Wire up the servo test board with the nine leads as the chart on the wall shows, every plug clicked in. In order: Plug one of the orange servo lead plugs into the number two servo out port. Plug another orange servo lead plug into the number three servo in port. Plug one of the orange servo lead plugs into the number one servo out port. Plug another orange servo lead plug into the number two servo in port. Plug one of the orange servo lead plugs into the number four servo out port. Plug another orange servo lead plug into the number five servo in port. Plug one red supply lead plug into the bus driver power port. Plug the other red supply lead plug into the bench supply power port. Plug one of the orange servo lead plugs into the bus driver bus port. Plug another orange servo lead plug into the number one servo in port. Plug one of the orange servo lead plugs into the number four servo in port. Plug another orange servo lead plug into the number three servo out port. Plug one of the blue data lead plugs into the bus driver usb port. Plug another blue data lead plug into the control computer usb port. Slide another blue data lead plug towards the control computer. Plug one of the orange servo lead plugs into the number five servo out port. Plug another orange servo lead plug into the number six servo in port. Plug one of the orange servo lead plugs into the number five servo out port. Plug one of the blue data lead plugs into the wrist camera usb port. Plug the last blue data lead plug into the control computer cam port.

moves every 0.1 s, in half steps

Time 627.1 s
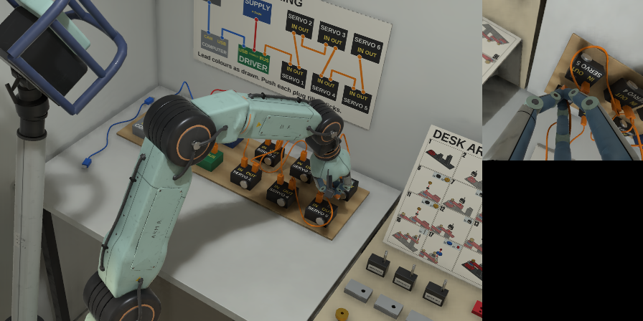C540 R569762540529594521421511560000t500496648i505504649m494504648e480680482

R503496502479488515500
R503496502480488518500
R503496502480488518500
R503498502479488515500
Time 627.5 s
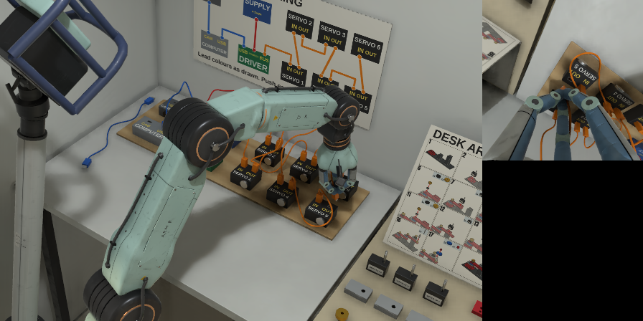C540 R569762540515599508415509551000t500496648i505504649m494504648e488685487

R503498502479488515500
R504498505479488515500
R507502507479488515500
R506502509481490516500
